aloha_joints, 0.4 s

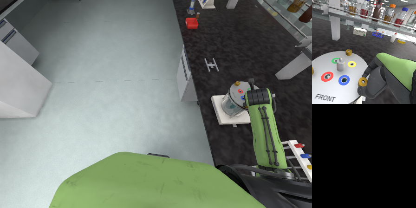R joints 7 39 107 -97 99, 483 -455 1032, 34 -2 -94, -1 -100 1, 12, tips 14 27 124, 16 64 125, 7 43 66, -10 41 59. Torso joints 851. Base. Camera 116 9 1589, 48 6 -87, 13 -99 0
[0.119, 0.674, 1.865, -1.691, 1.720, 0.12, 0.014, 0.027, 0.124, 0.016, 0.064, 0.125, 0.007, 0.043, 0.066, -0.010, 0.041, 0.059, 0.851, 0.000, 0.000, 0.000]

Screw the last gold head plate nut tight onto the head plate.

[0.067, 0.696, 1.901, -1.641, 1.842, 0.00, 0.017, 0.040, 0.120, 0.017, 0.052, 0.121, 0.007, 0.044, 0.063, -0.010, 0.042, 0.056, 0.851, 0.000, 0.000, 0.000]
